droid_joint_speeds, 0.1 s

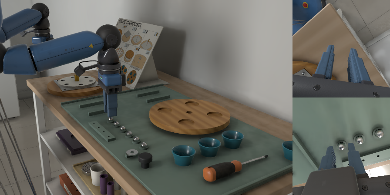R joints 10 -9 112 0 -103 0, 371 -269 46, 0 0 -100, -18 -98 0, 27. L joints 25 -9 116 0 -107 -72, 344 340 72, -1 0 -100, 73 68 0, 29. Torso joints 818. Base. Camera -38 -1135 429, 50 80 -34, 85 -53 0

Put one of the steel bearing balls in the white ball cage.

[-0.02, 0.00, -0.17, 0.00, 0.17, 0.02, 0.71, 0.00, 0.00, 0.00, 0.00, 0.00, 0.00, 0.69, 0.000, 0.000, 0.000, 0.00]
